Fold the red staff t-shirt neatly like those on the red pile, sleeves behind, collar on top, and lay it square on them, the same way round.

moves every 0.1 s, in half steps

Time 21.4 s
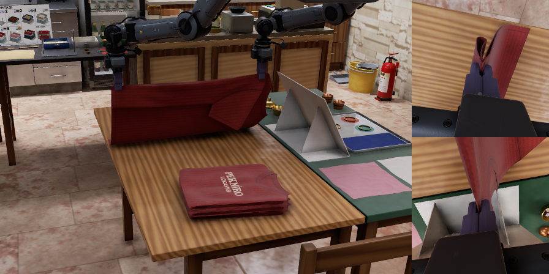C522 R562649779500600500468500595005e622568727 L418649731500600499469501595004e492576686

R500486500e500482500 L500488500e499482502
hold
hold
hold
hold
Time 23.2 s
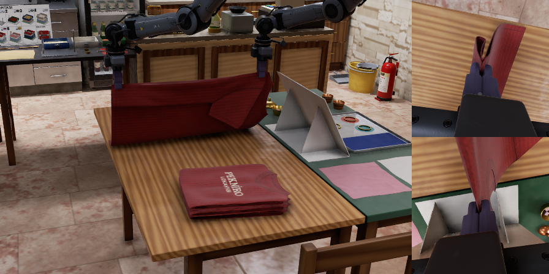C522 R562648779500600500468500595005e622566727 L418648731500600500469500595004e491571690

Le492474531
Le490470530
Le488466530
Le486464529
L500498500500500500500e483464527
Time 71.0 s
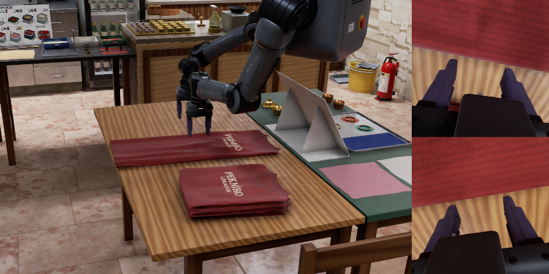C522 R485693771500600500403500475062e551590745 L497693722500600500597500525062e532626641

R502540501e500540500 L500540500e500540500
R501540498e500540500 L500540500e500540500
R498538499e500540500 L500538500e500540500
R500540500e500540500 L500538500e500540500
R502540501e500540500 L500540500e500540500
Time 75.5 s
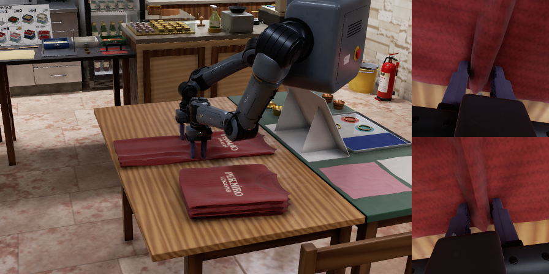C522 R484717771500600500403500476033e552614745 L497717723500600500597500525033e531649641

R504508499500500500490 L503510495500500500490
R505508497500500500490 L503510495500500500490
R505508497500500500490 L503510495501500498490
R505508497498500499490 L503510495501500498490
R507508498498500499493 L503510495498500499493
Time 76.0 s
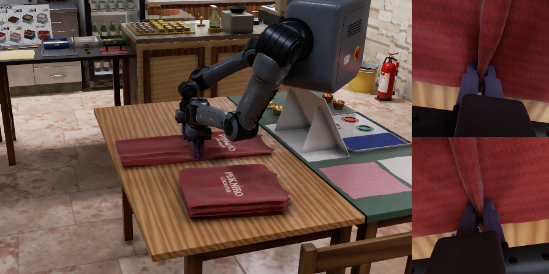C522 R484717771499600500403499475012e552614745 L497717723500600501597500525011e531649641

R507508498500500500494 L503510495498500499494
R505506497 L503510495500500500495
hold
hold
R505508497
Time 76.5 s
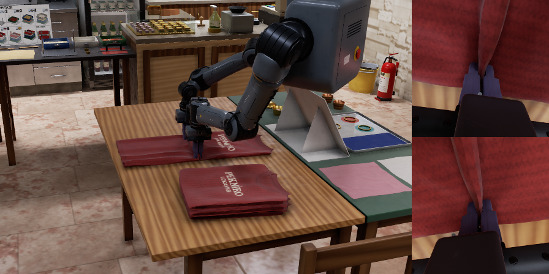C522 R484717771499600500403499475008e552614745 L497717723500600501597500525008e531649641

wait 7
R505506497
hold
hold
R505508497 L505508495
hold
L503510495
hold
hold
hold
hold
hold
R505506497
hold
hold
R505508497
hold
hold
hold
R505506497
hold
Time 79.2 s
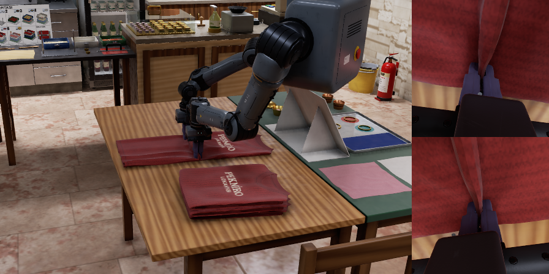C522 R484717771499600500403499475008e552614745 L497717723500600501597500525008e531649641

hold
hold
R505508497
hold
hold
hold
hold
hold
hold
R505506497
hold
hold
R505508497
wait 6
R505502497 L503506495
R505494497e500490500 L503498495e500488500
R505484497e502480499 L503486495e500476500
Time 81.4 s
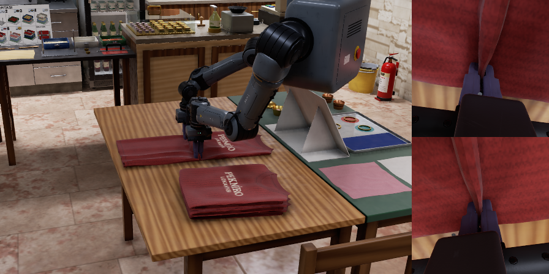C522 R485716771500600500403500475008e552613745 L497717722500600500597500525008e531648641

R502472499e502470499 L502474499e499466502
R499464502e500462500 L500464500e499460502
R500456500e500456500 L500456500e499458502
R501448498e498452501 L500450500e502458501
R500448500e497452503 L500450500e502460501
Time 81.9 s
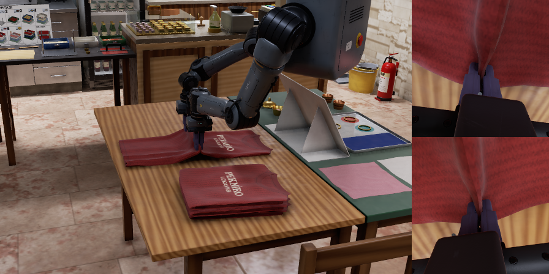C522 R485705771499600500403499475008e552602745 L497706722500600500597500525008e532638641

R499454502e499456502 L500456500e501460502
R500460500e500460500 L500460500e499460502
R502462499e500460500 L500460500e499460502
R500460500e500460500 L500458500e500460500
R499460502e500460500 L500462500e500460500
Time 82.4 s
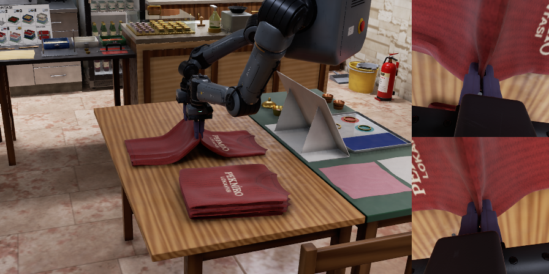C522 R485694771499600500403499475008e552590745 L497695722500600500597500525008e532626641

R500460500e500460500 L500462500e499460502
R500462500e500462500 L500462500e499460502
R500462500e500462500 L500462500e499460502
R500460500e500460500 L500460500e502460501
R500460500e500460500 L498460499e500458500
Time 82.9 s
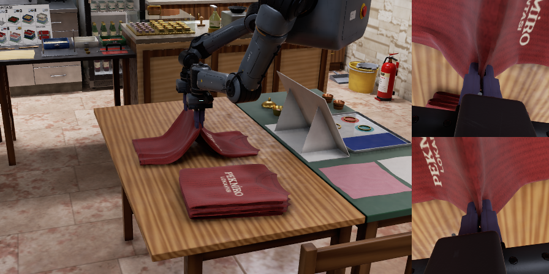C522 R485682771499600500403500475008e552579745 L497683722500600500597500525008e532615641

R500460500e500460500 L500460500e499458502
R500458500e500460500 L500458500e499460502
R500460500e500460500 L500460500e499460502
R500462500e500460500 L500462500e499460502
R501462498e500460500 L500462500e502460501
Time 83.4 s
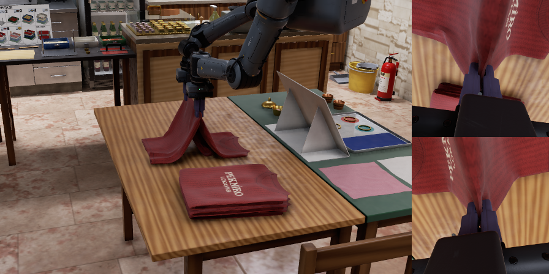C522 R485671771499600500403499475008e552568745 L497671722500600500597500525008e532604641

R500458500e500458500 L500458500e502460501
R499456502e500458500 L500456500e499458502
R499458502e500460500 L498458499e499458502
R500460500e500460500 L500460500e499458502
R500460500e500460500 L502462501e499458502
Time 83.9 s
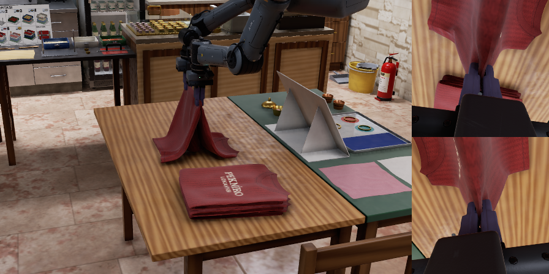C522 R485659771499600500403499475008e552556745 L497660722500600500597500525008e532592641

R500460500e500460500 L500462500e499458502
R500466500e501464498 L498464499e499458502
R500474500e503470497 L500472500e498462501
R501482498e502480499 L500482500e498474501
hold
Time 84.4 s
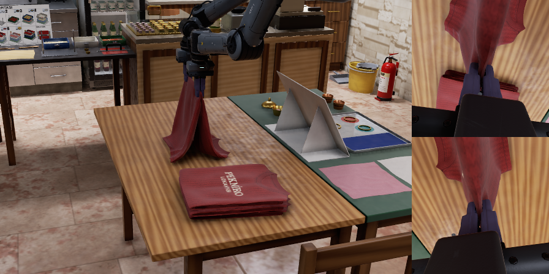C522 R485651771499600500403499475008e552547745 L497651722500600500597500525008e531582641

R500498500
hold
hold
L500498500
hold
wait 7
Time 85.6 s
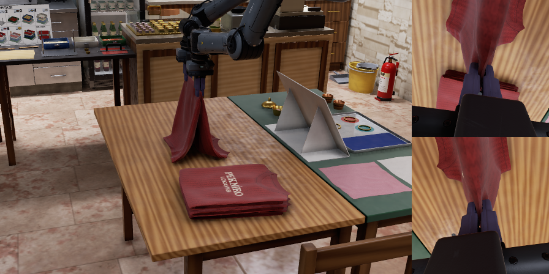C522 R485651771499600500403499475008e552547745 L497651722500600500597500525008e531582641

Le484492504
Le473486508
Le473486509
Le474486512
Le472482513
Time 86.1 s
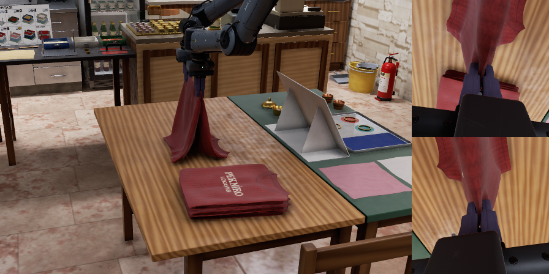C522 R485651771499600500403500475008e552547745 L497651722500600500597500525008e525579642

Le469478515
Le467476514
Le465476516
Le465474516
Le467472516
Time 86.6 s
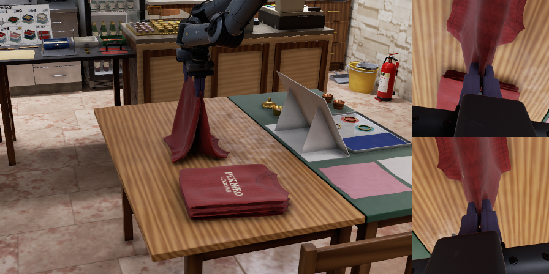C522 R485651771499600500403499475008e552547745 L497651722499600500597500525008e516573646

Le469468517
Le469468517
Le471470515
Le473470516
Le475468516
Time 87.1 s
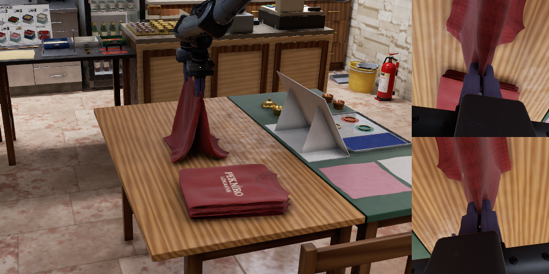C522 R485651771499600500403499475008e552547745 L497651722500600500597500525008e507564650

Le478468515
Le479468515
Le481468516
Le483470516
L499498502e486470515
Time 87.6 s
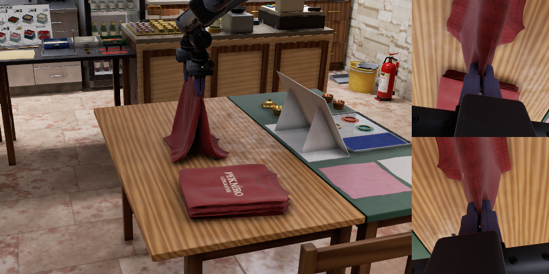C522 R485651771499600500403500475008e552547745 L497651722500600500597500525008e502556653

Le486468515
Le488466515
Le490470514
Re515522504 L500498500
Re530542506
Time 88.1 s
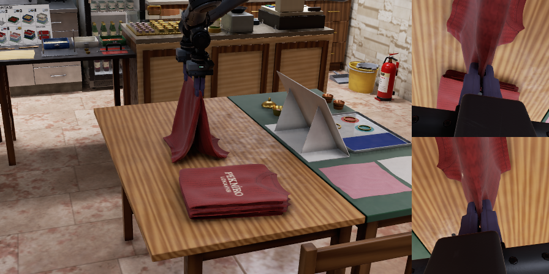C522 R485650771499600500403499475008e554549745 L497651722500600500597500525008e499548657

Re531544502
Re526540494
Re523538490
Re520534487
Re517530484
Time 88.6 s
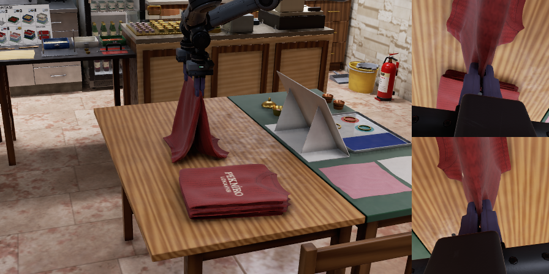C522 R485651771500600500403500475008e561559744 L497651722500600500597500525008e499548657

Re513526481
Re509524480
Re507520479
Re505516481
Re503512482
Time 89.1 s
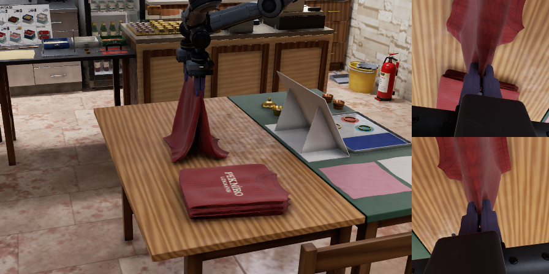C522 R485651771500600500403500475008e564565738 L497651722500600500597500525008e499548657

L500498500
R500498500 L500494500498502499500e498490506
R499490502501502498500 L498488499e493486504
R501484502500502500500 L498482501499502502500e490488499
R502478501499504502500 L496478499499504502500e488488497
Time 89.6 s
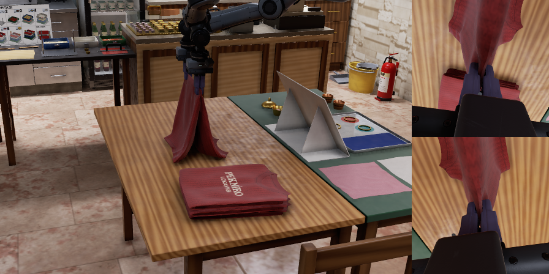C522 R485649771500600500403500476008e565567737 L497649722500600499597501524008e497546657

R504476499499504502500 L499474498499504502500
R504470499499504502500 L496468499499504504500
R504464499499506502500 L497464497499506504500
R506462500499506502500 L497462495499506502500
R507460496499506504500 L495458495499508504500
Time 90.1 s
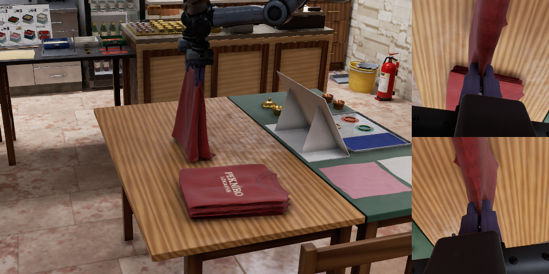C522 R487640770497600500402497481008e569572734 L496640721497600499598503519008e493542655

R510458494499508504500 L496458493499508504500
R512462493499508504500 L498462491499508504500e481472493
R513464491499508504500 L499464489499508504500e480464497
R515466489499508504500 L501464488499510504500e480460497
R518468488499510504500 L502468486499510504500e482460497
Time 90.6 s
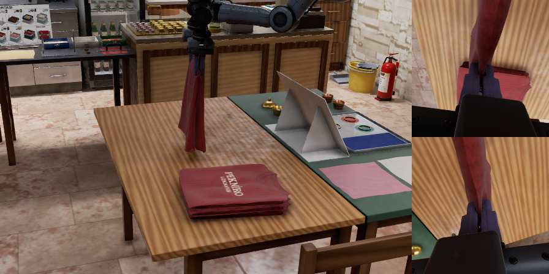C522 R490629768493600499401493488008e575578729 L496629719493600499599507511007e487533653

R518470486499510502500 L502470484499510504500e483458495
R521472483499510502500 L505472483499510504500e485458496
R522474479499510504500 L505474481499510504500e485458494
R524478477499510504500 L508476477499512504500e486460492
R527478476501512504500 L508478475499512504500e487466493
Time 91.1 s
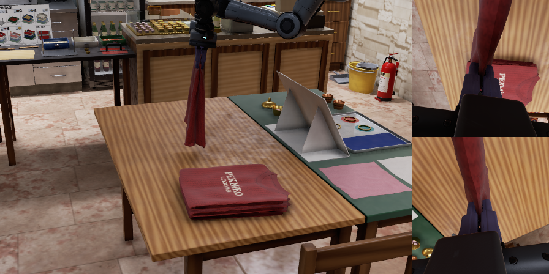C522 R496621763489599500401489498008e581583722 L497621713489599500599511501007e483522651

R530480473501512504500 L511480474499512504500e487476486
R534482472499512502500 L511482472499512504500e487472486
R535484468499514502500e540518481 L512482470499514504500e488464489
R536486464499514504500 L514484469499514502500e489470487
R541488461501514504500 L518488463499514502500e488480482
